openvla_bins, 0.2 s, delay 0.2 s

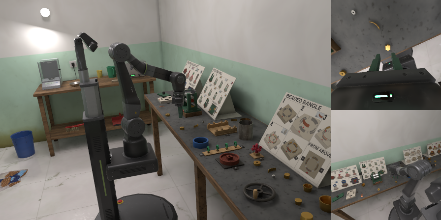R 94 28 1769, 9 94 32, -14 33 -93, 32. Base. Camera 688, -8 -95 -32

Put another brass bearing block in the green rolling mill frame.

129 135 130 128 128 128 73 128 128 128
